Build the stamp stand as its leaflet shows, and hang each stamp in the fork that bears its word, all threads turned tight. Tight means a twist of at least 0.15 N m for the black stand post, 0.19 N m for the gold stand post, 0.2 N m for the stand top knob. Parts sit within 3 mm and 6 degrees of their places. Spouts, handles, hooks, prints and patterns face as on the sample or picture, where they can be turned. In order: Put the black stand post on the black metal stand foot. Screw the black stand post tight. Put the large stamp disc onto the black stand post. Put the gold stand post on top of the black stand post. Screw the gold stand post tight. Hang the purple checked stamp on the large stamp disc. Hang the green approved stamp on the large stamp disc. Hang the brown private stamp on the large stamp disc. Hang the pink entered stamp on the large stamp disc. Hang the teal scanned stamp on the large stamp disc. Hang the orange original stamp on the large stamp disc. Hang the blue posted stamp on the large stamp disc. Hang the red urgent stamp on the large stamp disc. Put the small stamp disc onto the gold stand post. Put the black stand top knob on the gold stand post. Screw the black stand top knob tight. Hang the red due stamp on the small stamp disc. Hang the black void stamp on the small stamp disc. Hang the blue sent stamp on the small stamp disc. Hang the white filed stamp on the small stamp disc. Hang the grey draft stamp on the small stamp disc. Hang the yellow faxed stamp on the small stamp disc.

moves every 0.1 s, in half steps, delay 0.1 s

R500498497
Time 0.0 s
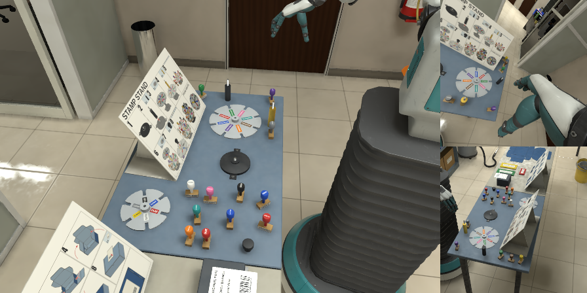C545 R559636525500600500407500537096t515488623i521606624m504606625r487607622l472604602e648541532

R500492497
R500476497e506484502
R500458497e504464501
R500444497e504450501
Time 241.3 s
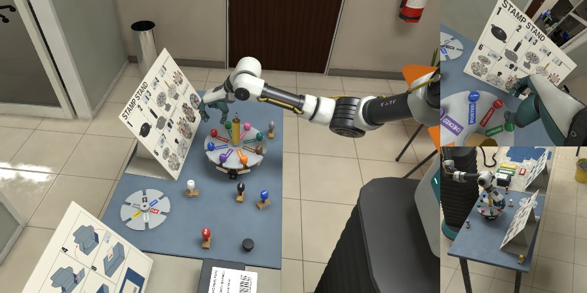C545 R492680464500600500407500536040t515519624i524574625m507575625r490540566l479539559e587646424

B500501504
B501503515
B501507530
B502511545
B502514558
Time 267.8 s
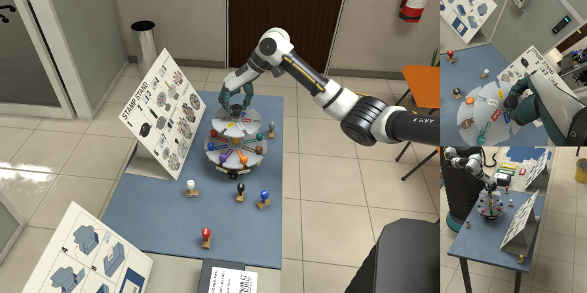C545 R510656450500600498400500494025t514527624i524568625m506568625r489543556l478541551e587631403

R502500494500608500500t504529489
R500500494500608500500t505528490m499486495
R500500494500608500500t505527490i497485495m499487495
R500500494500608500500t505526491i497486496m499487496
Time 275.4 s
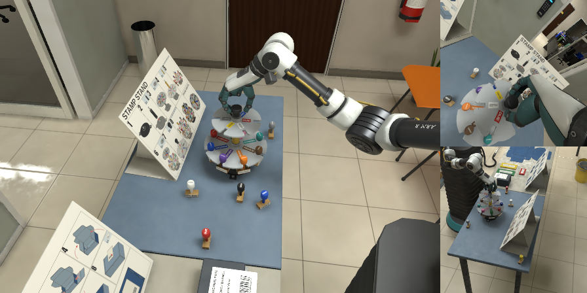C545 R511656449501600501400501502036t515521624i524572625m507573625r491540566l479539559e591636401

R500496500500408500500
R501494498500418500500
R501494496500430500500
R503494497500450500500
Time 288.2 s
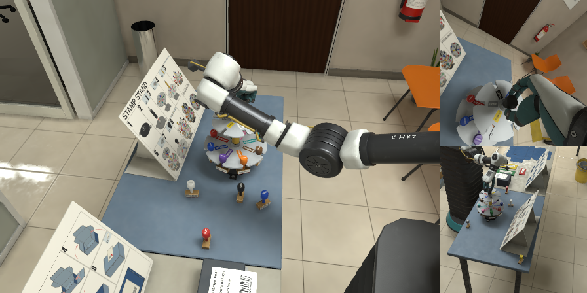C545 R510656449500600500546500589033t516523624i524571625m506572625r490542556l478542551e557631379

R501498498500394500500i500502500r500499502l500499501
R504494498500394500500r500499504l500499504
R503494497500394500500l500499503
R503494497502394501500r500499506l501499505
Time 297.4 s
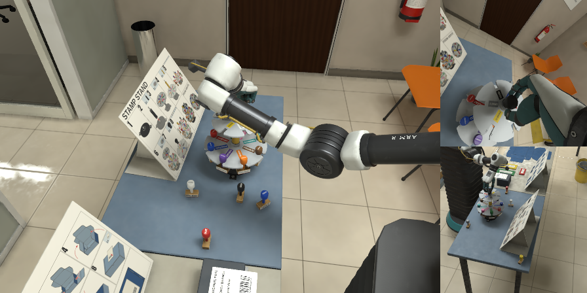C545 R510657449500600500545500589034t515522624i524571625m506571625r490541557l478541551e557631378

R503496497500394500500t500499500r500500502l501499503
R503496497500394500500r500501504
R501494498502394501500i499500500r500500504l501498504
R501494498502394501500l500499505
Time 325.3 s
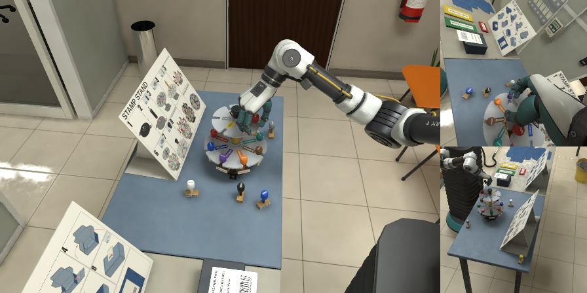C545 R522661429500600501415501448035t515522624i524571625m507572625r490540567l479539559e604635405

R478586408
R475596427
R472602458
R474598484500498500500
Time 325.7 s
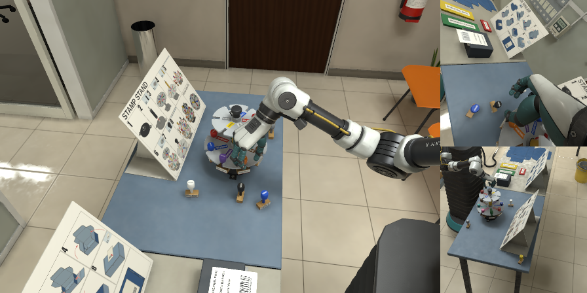C545 R518679412499600500414500448035t515522624i524571625m507572625r490540566l479539559e604649391

R479584500500496500500
R486564504
R493540502
R497522500
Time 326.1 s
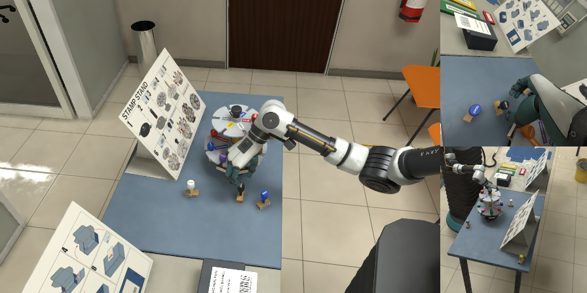C545 R514695412500600499415500447035t515522624i524571625m507572625r490540566l479539559e598654383

R500508497
hold
hold
R501496498
hold
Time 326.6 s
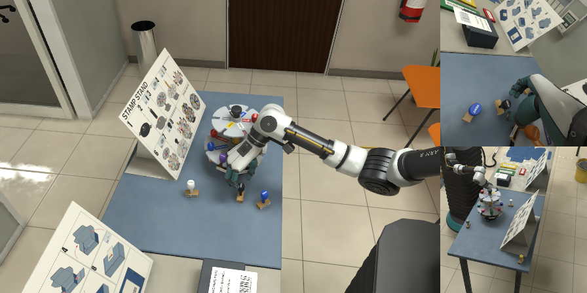C545 R513697412500600500415500447035t515522624i524571625m507572625r490540566l479539559e597654382

hold
R500506497
R500518497
R500524497
R501524498501498498500t500505500i500495500m500494500
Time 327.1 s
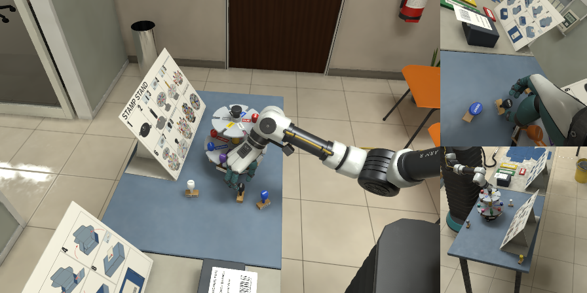C545 R513700412500600500415500447035t515522624i524571625m507572625r490540566l479539559e597655382

R503520497t500503500i500498500m500498500
R500514497t501514497i499494499m499494498r500500498l500500499
R500508497t500504500i500496500m500495500r500500499l501500500
R501504498m500496501l500500501
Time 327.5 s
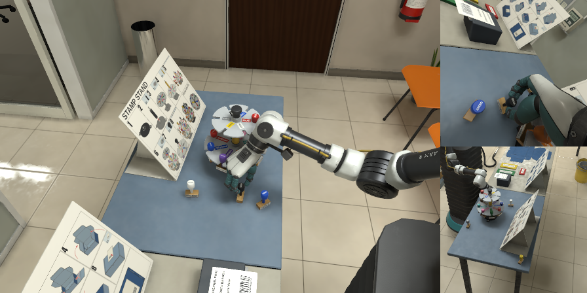C545 R513704412501600500416500446021t515531623i524566625m506567624r490540565l478539559e596655381

Rt500494501i500497500m500502501r500500501
Ri500496500
Rt501511498i499495499m500494498r500500499l500500499
R500496497t502526492i498490497m500486495r500500497l501500497
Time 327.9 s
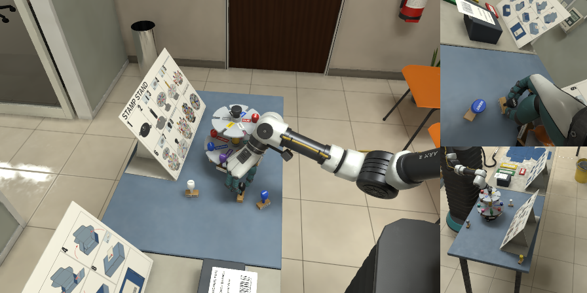C545 R514705412500600500416500446023t515526624i524562625m506567625r490540566l478539560e596655381

Rt500498500i500501500m500496500r499500500l501500500
R500484497500502500500t500506498i499495498m500497499r500500501
R500466497t502520493i498489496m499491496r500501498l500500499
R490440497502510501500t504534486i498484494m499486493r500500497
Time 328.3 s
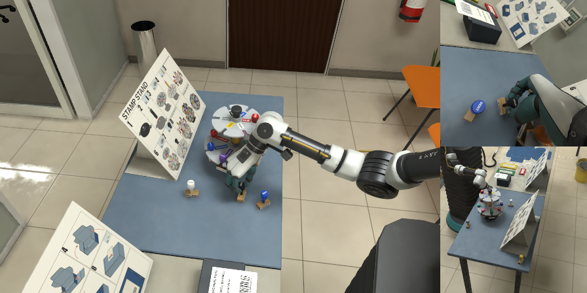C545 R513703412500600500415500447017t515530623i523561624m506563625r490540565l479539559e596655381

R477414494500520500500t504532487r500500497l501500497
R462396489500532500500i497483494r500500497l501501498
R448388488500544500500m500486494l501501498
R441394487500550500500r500500497l500500498
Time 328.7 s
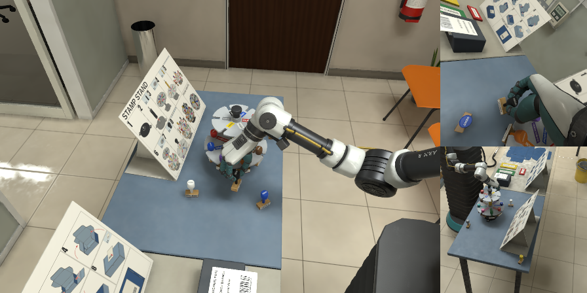C545 R508687411500600500408500461014t516532624i523561625m506562624r490541561l479540556e595654381

R439402488500550500500
R448418490500544500500t503528488i498484494m499487494r500501497l500500498
R460436492500534500500t502527489l500501498
R471454494500524500500t502526490i498485495m499488495l500501498
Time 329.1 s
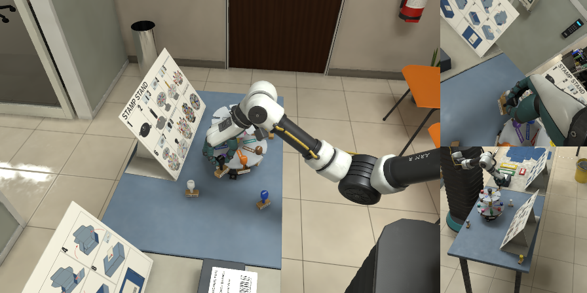C545 R497669409500600500400500492014t516532624i523561625m506562625r490541558l479540553e583653376

R483470496500516500500t502525490r499501498
R493484496i498486495l500501499
Rt502524491m500489495r500501499l500501499
R500496497t502523491i498487495
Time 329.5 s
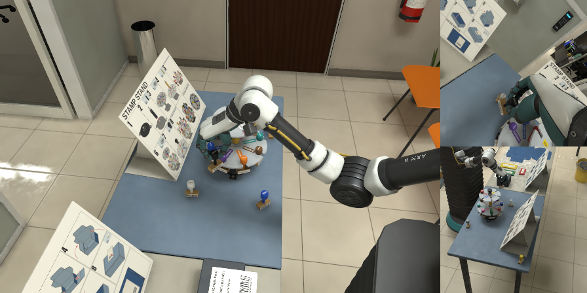C545 R493664409500600500400500502014t515532624i524561625m505563625r490542556l478542551e577652373

Rt502522492r500501500
Rm501490495
B500499500
B502491500
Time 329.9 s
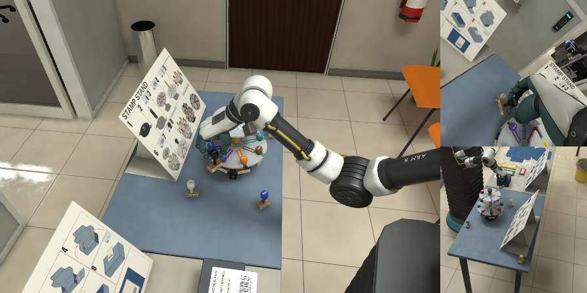C545 R493664409500600500400500501015t515532624i524560625m506563624r490543556l478542551e576651372

B505479500
Rt503523491m499489496 B508469500
B508467501
Rt504524490 B506475501
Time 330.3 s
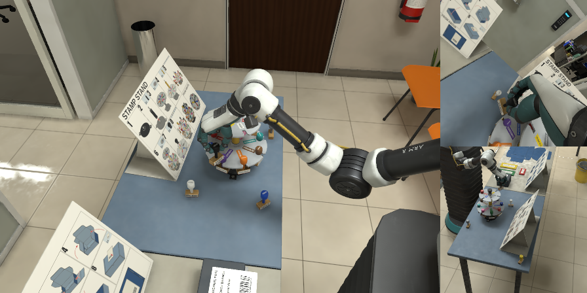C545 R495664418500600500400500501015t515532624i524560625m506563625r490543556l478542551e578651380

hold
hold
hold
Rt503525491i497486495m500488495
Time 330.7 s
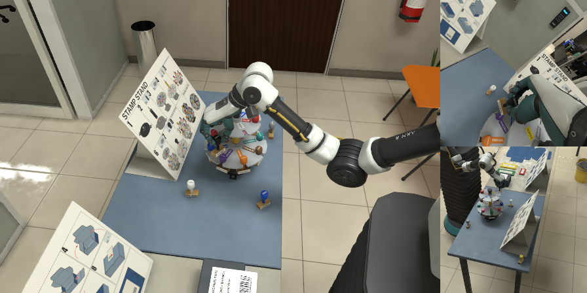C545 R495664423500600500400500501015t515532623i524561625m506563625r490543556l478542551e578652386

hold
hold
hold
Rt503523491i498487495m499489495
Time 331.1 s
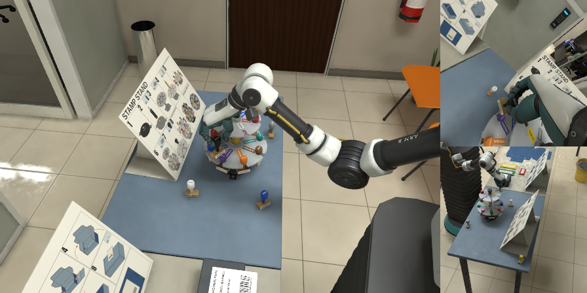C545 R495665423500600500400500501015t515532624i524561625m506563625r490543556l478542551e579651387

Rt503521492m499490495
Ri498488495
Rt503522492
R501490498t504524490i497487495m500489495
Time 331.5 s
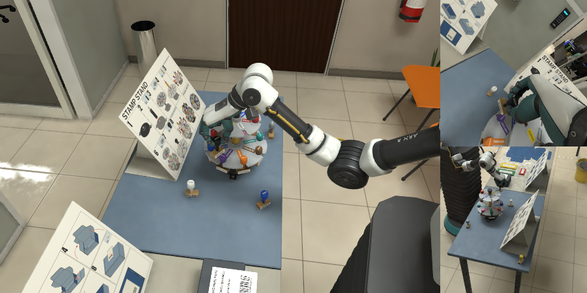C545 R495664422500600500400500501015t515532624i524561625m505562624r490543556l478542551e578652386

R500472503t504526489i497485495m500488495
R495448509t504527489
R487428525502504501500t503527489i497484494
R480420549500510500500t503526489
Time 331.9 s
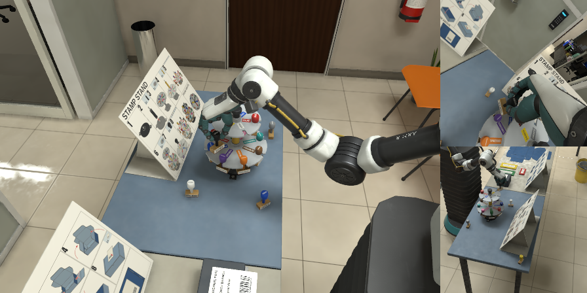C545 R494658424500600500400500501014t516532624i524561625m506563625r490543556l478542551e577650388

R479428581500516500500t503525490i498485494
R483446608500522500500
R494472625502526501500
R507492629502528501500t503524491i497486495m500489496
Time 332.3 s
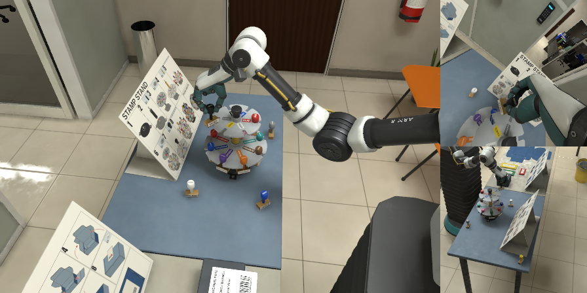C545 R490646441500600499401500513014t515532624i524561625m506562624r490543556l478542551e570638397

R520512629502528501500t503523491
R529526618502528501500i497487495
R537542596502524501500t502522492m500490495
R543552567503522500500i498487495
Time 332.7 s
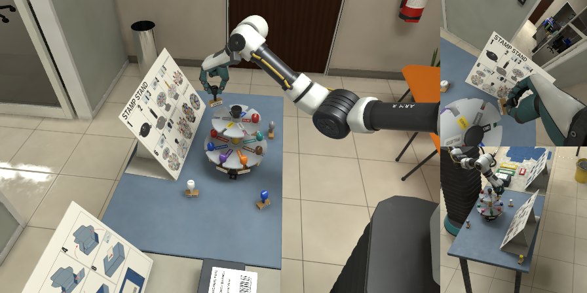C545 R494650466500600499405500531015t515532624i523561625m506563625r490543556l478542551e570629407

R542552527503516500500
R535542498502512501500
R523526482
R513512482t503524491i498487495
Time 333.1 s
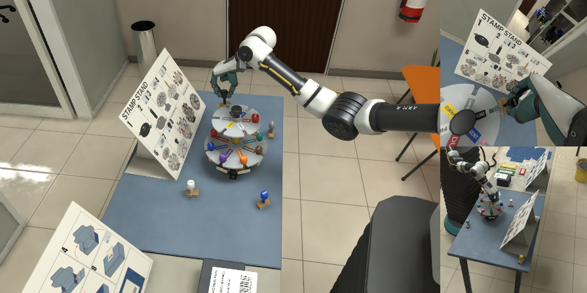C545 R502660472500600500409500541015t515532624i523561625m506562624r490543556l478542551e578633410

hold
hold
hold
R503498490503498500500
R504498480
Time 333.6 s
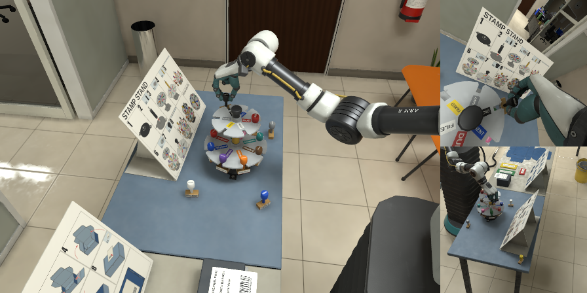C545 R502661471500600500409500541015t515532624i524561625m506562624r490543556l478542551e580635409

R507498472503498500500
R507496472
R510498472
R509498474
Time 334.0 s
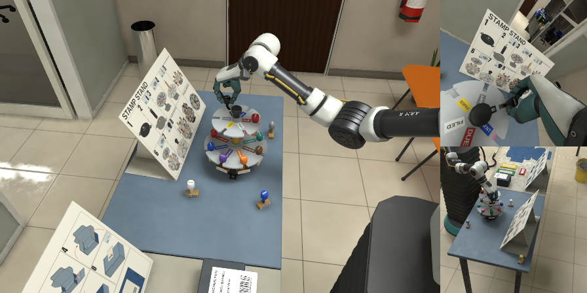C545 R503661467500600502408499540015t515532624i524561625m506562624r490543556l478542551e583639407

R508500478
R506504484
R503506490
R501506493
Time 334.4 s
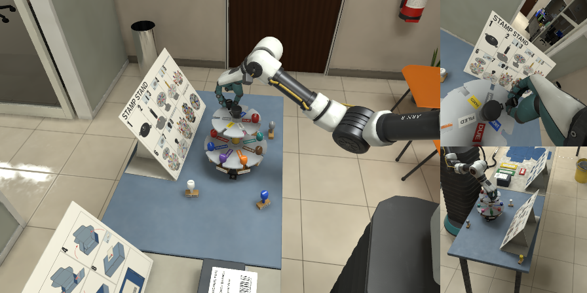C545 R505662463500600502408499540015t515532624i524561625m506562624r490543556l478542551e585641406

R501504496
R503506497502500501500t502518494i498490496m500492497
Rt501506498i499496499m500497499
Rt500499500i500501500m500501500
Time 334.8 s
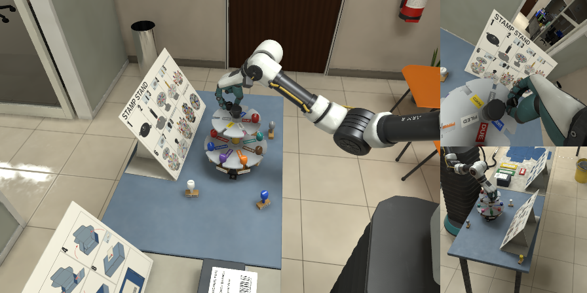C545 R505664462499600502408499540015t515532624i524561625m506562625r490543556l478542551e586642406

Rt500497500i500503500m500503500
Rt500495500i500505500m500505500
Rt500495500i500507500m500506500r500498503l501498502
Rt500494500i500505500m500503500r500498506l500499503
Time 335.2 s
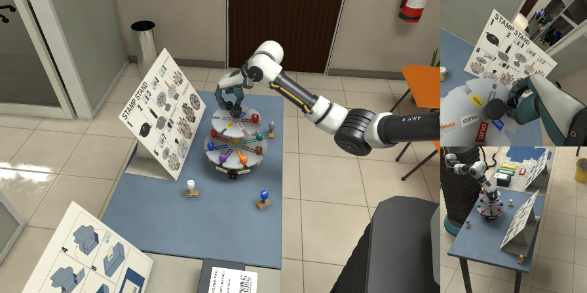C545 R505664463499600502408498540021t515529624i524564625m506566625r490543556l478542551e586642406

R501498496t500495501i500502500r500498506l500498506
Rt500495501r500500502l500499504
Rr500500502
Rt500497501r500499503l501500502
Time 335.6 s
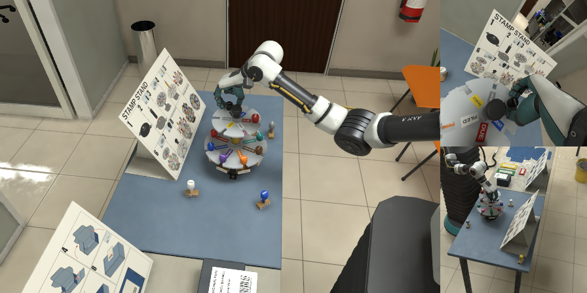C545 R505664462499600502408498540029t515525624i524569625m506569625r490541562l478539557e586642405

hold
Rr500500502l500500502
Rm500500501r500501501
R503488497498500499500t500494501i500503500m500503501l500500501
R503470497497498497500r500500501
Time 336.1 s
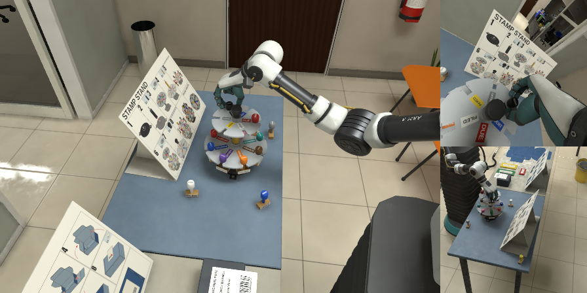C545 R505664462499600502408499540030t515524624i524569625m506569625r490540565l478539559e586642406

R513444485496494499500t500497500m500502500
R531424463497486500500t500502499
R549426439500482500500
R557444423500480500500
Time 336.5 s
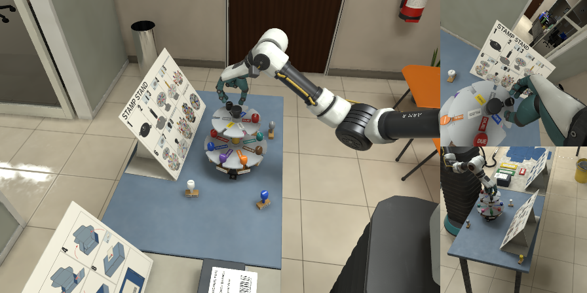C545 R508654458500600500406500535036t515521624i524572625m506572626r490540566l478539560e588641408

R559476408500478500500
R556508398500478500500
R551538392498476499500
R546560392498474499500
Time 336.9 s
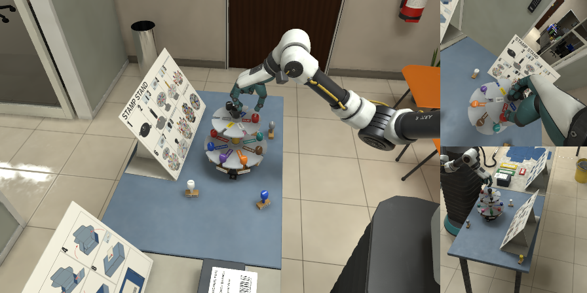C545 R520651441500600501402499521035t515522624i524572625m506572626r490540566l478539560e604644411

R538578399498470499500
R531592406497466500500
R525598414497464500500
R521602421500464500500
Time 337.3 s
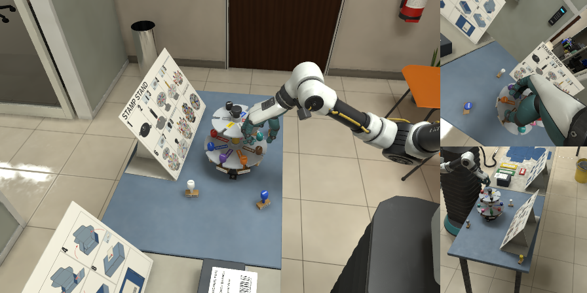C545 R527667421500600500400500500035t515522624i524572625m506572626r490540566l478539560e619651403

R518602429500466500500
R514598436500468500500
R510584451500474500500
R507566464500480500500
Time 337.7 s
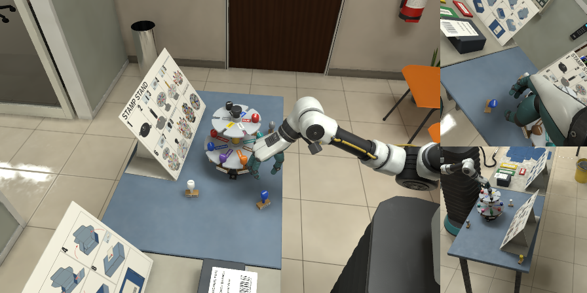C545 R531687408500600500403500477035t515522624i524572625m506572626r490540566l478539560e624660389

R504548477500488500500
R502532488500494500500
R501516496
R500504497
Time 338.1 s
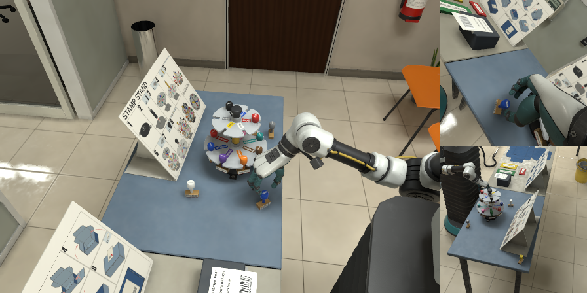C545 R532697404500600500405500470035t515522624i524572625m506572626r490540566l478539560e625663382

hold
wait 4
R498498499
R497498500
hold
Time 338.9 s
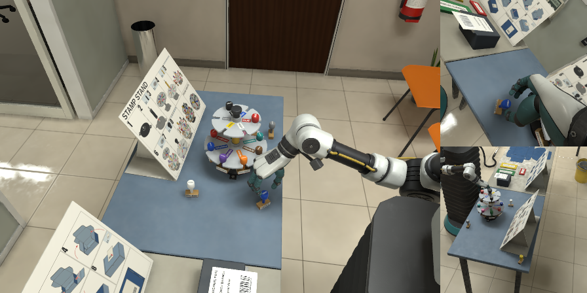C545 R531697404500600500405500470035t515522624i524572625m506572626r490540566l478539560e625663381

hold
hold
R500508497
R500518497
R500526497
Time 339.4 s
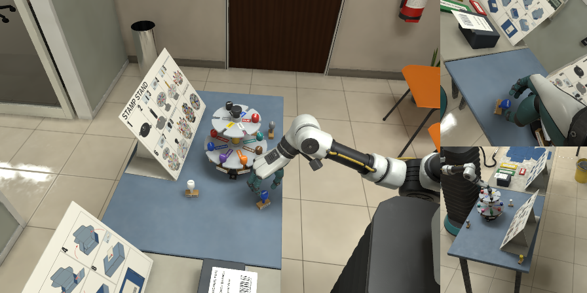C545 R531698404500600500405500470035t515522624i524572625m506572626r490540566l478539560e624663381

R500526497t500505500i500495500m500494500
R500522497t500503500i500498500m500498499
R500516497t501514497i499494499m500493498r500500498l501500498
R498508499t500504500i500495500m500495500r499500500l501500500
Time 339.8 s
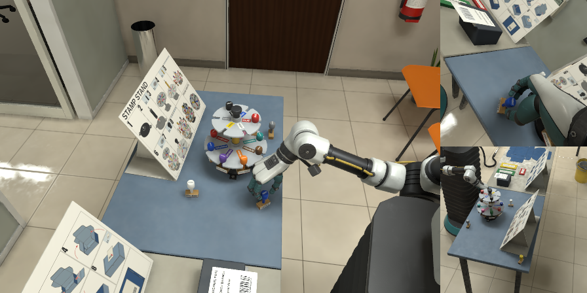C545 R531703404500600500405500470028t515525624i524569625m506568625r490540566l478539559e624664379

R498504499m500497501r500500501
Rt499495502i500497501m500502501r500500501l500500501
Rt500500501i500499500m500499500
Rt501515496i499493498m500491497r500500498l500500499
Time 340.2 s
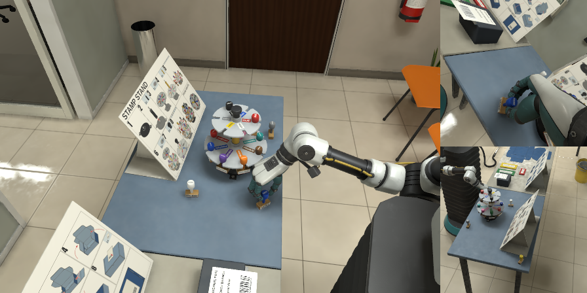C545 R531705404500600500405500470022t515527625i524564626m506566625r490540566l479539560e624664379

Rt503529489i498486495m499484494r500500497l500500497
Rt500505499i500497500m500499500r500501500l500499500
R500488500t501516495i499491497m500493497r500500499l500500499
R502470501500502500500t503528489i497485495m500487494r500500497l500501498
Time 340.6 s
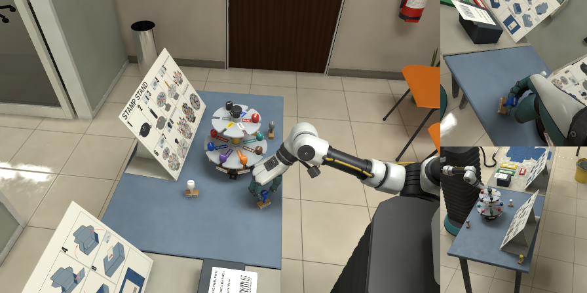C545 R531705404500600500405500470016t515531624i524563626m506563625r490540565l479539558e624664379

R504442511500510500500t504532486i497483493m499485492r500500497l501501497
R508418522498520499500t504531487m499485493r500500497
R512400536498530499500t503529488i497484494m500486494r500500497l501501498
R514390546500538500500l500500498
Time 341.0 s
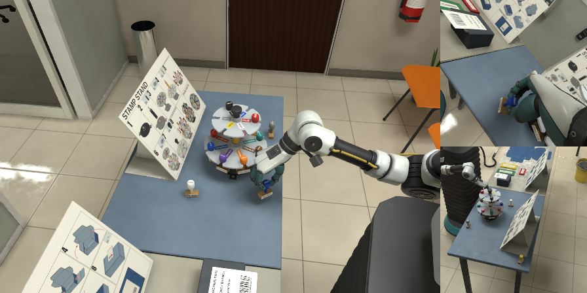C545 R532693408500600500402500479014t515532624i524562625m505562624r490540561l479540555e626662384

R518386554500546500500t503527489i498485495m500488495r500501497l500500498
R517388558500550500500t503525490i498486495m500489495l500500498
R514394564500552500500t502523491i498487495r500501498l500501498
R512398570500554500500t502522492i497488496m500490496
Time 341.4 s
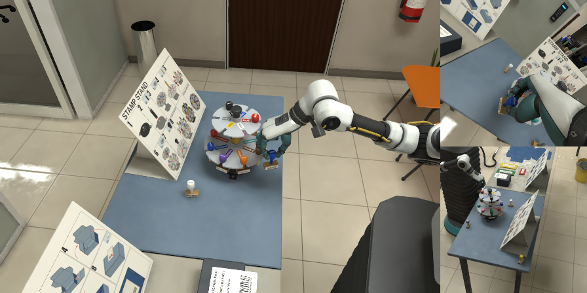C545 R536671419500600500400500510015t515532624i524562625m506562625r490541558l479540552e633651401

R508404577500558500500t502521493i498489496r499501498l500501499
R503412586500560500500t502520493m499491496
R497430597500560500500t502519493r500501499
R491452610500558500500t502519494i498490497
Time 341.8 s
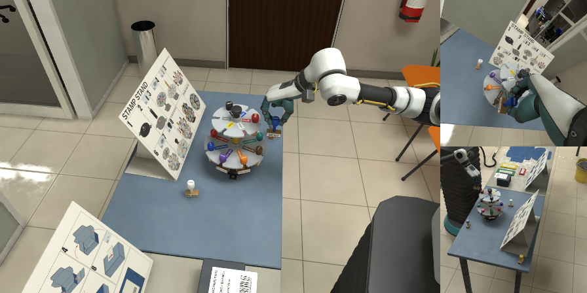C545 R538653436500600500412500547015t515532624i524562625m506562625r490542556l478541551e636633418

R486476619500554500500t502520493i498489496r500501500
R481502620501546498500t503522492i498488496m500490496
R474524606501536498500
R462544583501522498500t503523492i497488496
